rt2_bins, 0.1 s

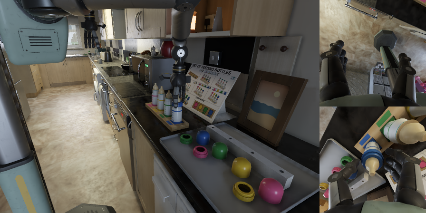R 543 -246 1047, 0 1 -100, 81 58 0, 65, tips 0 -43 144, 23 38 147, 0 40 146, -23 37 147. L 364 320 1299, 0 1 -100, 0 -100 -1, 126, tips 0 76 145, 23 -74 147, 0 -74 147, -23 -74 147. Base. Camera -18 -794 1331, 59 72 -37, 77 -63 0

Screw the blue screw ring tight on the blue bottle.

0 128 128 128 128 128 170 132 128 129 128 128 128 128 128 128 128 128 128 128 128 128 128 128 128 128 0 128 128 128 128 128 128 128 128 128 128 128 128 128 128 128
